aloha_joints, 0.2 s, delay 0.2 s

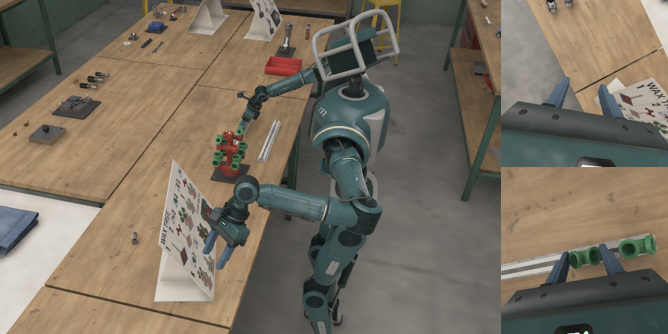R joints 51 69 -75 82 -111 40 22, 520 -474 40, 47 -1 -88, -5 -100 -1, 55. L joints 74 108 -62 102 -104 79 45, 342 644 335, 34 37 -86, 75 -66 1, 54. Torso joints 499. Base. Camera 79 1483 1283, 16 -79 -60, -98 -20 1
[1.288, 1.877, -1.083, 1.787, -1.809, 1.384, 0.790, 0.49, 0.888, 1.210, -1.314, 1.425, -1.935, 0.691, 0.387, 0.50, 0.499, 0.000, 0.000, 0.000]

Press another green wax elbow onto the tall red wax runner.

[1.288, 1.877, -1.083, 1.787, -1.809, 1.383, 0.790, 0.49, 0.918, 1.244, -1.294, 1.484, -1.933, 0.749, 0.401, 0.41, 0.499, 0.000, 0.000, 0.000]
